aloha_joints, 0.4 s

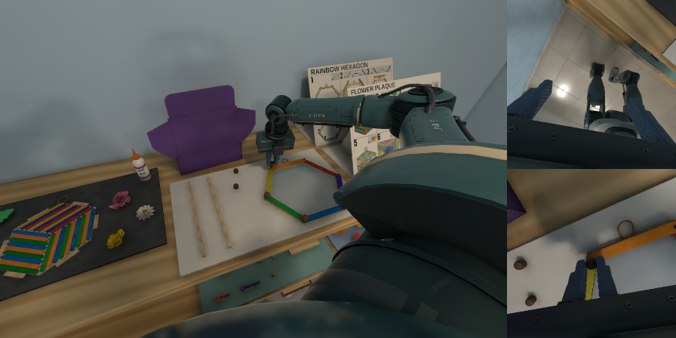R joints 75 72 -90 88 -101 70 -131, 469 -471 53, 13 -7 -99, -50 -86 0, 16. L joints -13 127 45 132 -45 85 -121, 275 220 332, 0 0 -100, 0 -100 0, 110. Torso joints 410. Base. Head -41 42. Camera 92 -55 525, 56 -49 -67, -66 -75 0
[-0.229, 2.210, 0.792, 2.303, -0.793, 1.477, -2.114, 1.00, 1.303, 1.264, -1.566, 1.540, -1.760, 1.217, -2.293, 0.14, 0.410, 0.000, 0.000, 0.000, -0.721, 0.736]

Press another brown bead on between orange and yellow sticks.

[-0.229, 2.210, 0.792, 2.303, -0.793, 1.477, -2.114, 1.00, 1.291, 1.257, -1.569, 1.528, -1.760, 1.202, -2.296, 0.00, 0.410, 0.000, 0.000, 0.000, -0.720, 0.736]
